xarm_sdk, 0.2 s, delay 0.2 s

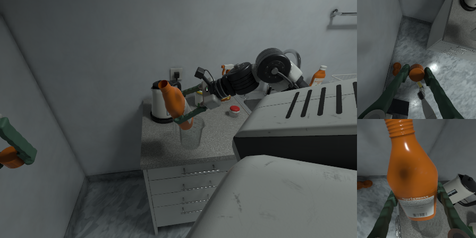R 469 -513 282, 78 25 -58, 54 -72 42, 98. L 536 -57 372, 25 -19 -95, -64 -77 -1, 37. Camera 138 -71 630, 49 -65 -59, -80 -60 0
right.set_servo_cartesian([469.1, -513.1, 282.2, 143.9, -44.2, 63.9])
right.set_gripper_position(674)
left.set_servo_cartesian([536.0, -57.3, 372.1, -179.3, -18.2, -40.3])
left.set_gripper_position(256)

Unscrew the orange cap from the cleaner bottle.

right.set_servo_cartesian([442.1, -612.5, 290.2, 143.6, -37.6, 59.3])
right.set_gripper_position(576)
left.set_servo_cartesian([535.7, -56.5, 372.6, -179.2, -18.2, -40.3])
left.set_gripper_position(164)
